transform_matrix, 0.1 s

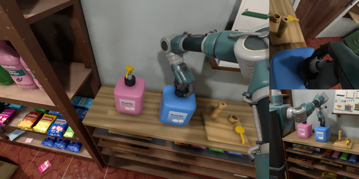R 579 -220 207, 1 -1 -100, -82 -57 -1, 51, tips 16 13 124, 24 79 125, 6 78 125, -10 43 56, -22 42 51. Base. Camera 136 -2 650, 71 1 -71, 1 -100 0
matrix: 0.568 -0.823 0.015 0.579 -0.823 -0.568 -0.007 -0.220 0.014 -0.008 -1.000 0.207; gripper: 0.051; thumb: 0.016 0.013 0.124; index: 0.024 0.079 0.125; middle: 0.006 0.078 0.125; ring: -0.010 0.043 0.056; little: -0.022 0.042 0.051
base: 0.000 0.000 0.000

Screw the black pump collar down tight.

matrix: 0.569 -0.822 0.019 0.581 -0.822 -0.569 -0.001 -0.220 0.012 -0.015 -1.000 0.209; gripper: 0.036; thumb: 0.015 0.016 0.124; index: 0.023 0.077 0.125; middle: 0.006 0.076 0.125; ring: -0.011 0.043 0.055; little: -0.021 0.041 0.052
